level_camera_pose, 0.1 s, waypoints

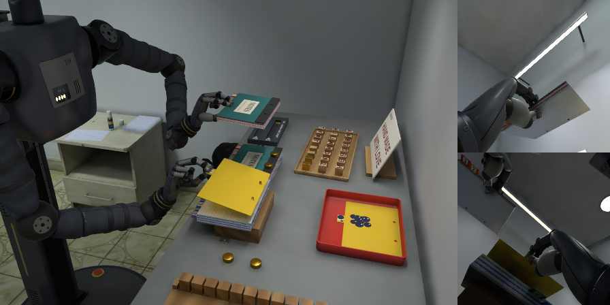R -63 534 947, 94 -21 -26, -17 -97 18, 0, tips 17 47 120, 23 56 124, 6 55 123, -10 43 56, -22 42 51. L -7 426 1155, 96 -13 -24, 12 99 -5, 8, tips 14 -30 124, 23 -53 125, 6 -53 125, -10 -43 56, -22 -42 51. Base. Camera 1433, -1 45 89, 100 2 0
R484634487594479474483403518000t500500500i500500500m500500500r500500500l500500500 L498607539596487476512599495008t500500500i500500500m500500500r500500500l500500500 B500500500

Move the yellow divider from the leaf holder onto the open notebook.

Rt502532478i496475486m498480488 L498606539596487476513599496000t508450472i492531478m497526480l501501501
